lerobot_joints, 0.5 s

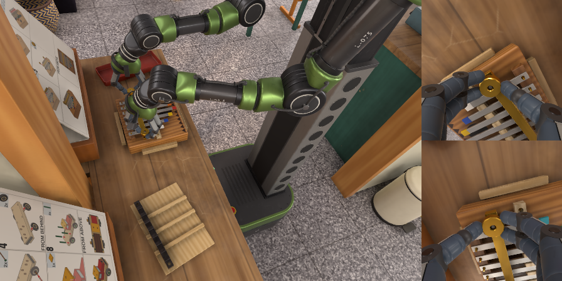R joints -8 1 92 -13 -55 -160, 538 -179 87, -1 0 -100, -99 15 1, 20, tips 0 -19 145, 12 18 146, -12 17 146. L joints -23 8 84 12 -54 161, 536 8 88, -1 0 -100, 79 -62 -1, 19, tips 0 19 145, 12 -17 146, -12 -19 146. Torso joints 814. Base. Camera 618 556 808, -30 -51 -81, -92 37 12
{"right_j1.pos": -7.8, "right_j2.pos": 1.4, "right_j3.pos": 91.5, "right_j4.pos": -12.7, "right_j5.pos": -54.9, "right_j6.pos": -160.0, "right_grip.pos": 16, "right_thumb_x.pos": 0.0, "right_thumb_y.pos": -18.8, "right_thumb_z.pos": 144.6, "right_index_x.pos": 11.5, "right_index_y.pos": 18.4, "right_index_z.pos": 145.9, "right_middle_x.pos": -11.5, "right_middle_y.pos": 17.3, "right_middle_z.pos": 145.9, "left_j1.pos": -22.8, "left_j2.pos": 8.1, "left_j3.pos": 83.6, "left_j4.pos": 12.5, "left_j5.pos": -53.6, "left_j6.pos": 160.8, "left_grip.pos": 15, "left_thumb_x.pos": 0.0, "left_thumb_y.pos": 18.7, "left_thumb_z.pos": 145.2, "left_index_x.pos": 11.5, "left_index_y.pos": -17.0, "left_index_z.pos": 146.0, "left_middle_x.pos": -11.5, "left_middle_y.pos": -18.6, "left_middle_z.pos": 146.5, "t1.pos": 814.3, "forward.pos": 0.0, "left.pos": 0.0, "turn_left.pos": 0.0}

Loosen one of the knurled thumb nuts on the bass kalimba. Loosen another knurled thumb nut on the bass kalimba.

{"right_j1.pos": -13.1, "right_j2.pos": 6.5, "right_j3.pos": 85.5, "right_j4.pos": -36.6, "right_j5.pos": -75.7, "right_j6.pos": -111.3, "right_grip.pos": 26, "right_thumb_x.pos": 0.0, "right_thumb_y.pos": -26.8, "right_thumb_z.pos": 144.8, "right_index_x.pos": 11.5, "right_index_y.pos": 23.8, "right_index_z.pos": 146.1, "right_middle_x.pos": -11.5, "right_middle_y.pos": 24.1, "right_middle_z.pos": 146.0, "left_j1.pos": -17.9, "left_j2.pos": 13.2, "left_j3.pos": 76.8, "left_j4.pos": 37.0, "left_j5.pos": -73.4, "left_j6.pos": 110.7, "left_grip.pos": 26, "left_thumb_x.pos": 0.0, "left_thumb_y.pos": 27.4, "left_thumb_z.pos": 145.4, "left_index_x.pos": 11.5, "left_index_y.pos": -25.0, "left_index_z.pos": 146.1, "left_middle_x.pos": -11.5, "left_middle_y.pos": -25.2, "left_middle_z.pos": 146.5, "t1.pos": 814.3, "forward.pos": -0.1, "left.pos": -0.1, "turn_left.pos": 0.0}
